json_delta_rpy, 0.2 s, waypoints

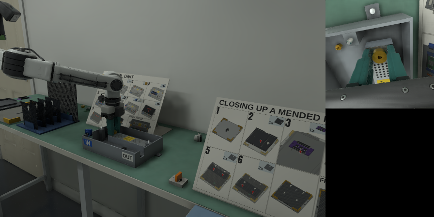R 853 -318 48, 0 0 -100, 87 49 0, 28. Base. Camera 579 -1300 452, 45 85 -29, 89 -46 1

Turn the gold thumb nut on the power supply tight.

{"arm": {"position": {"x": -0.1, "y": 0.1, "z": 0.0}, "rotation": {"roll": 0.0, "pitch": 0.0, "yaw": -0.1}, "grip": 0.00}}
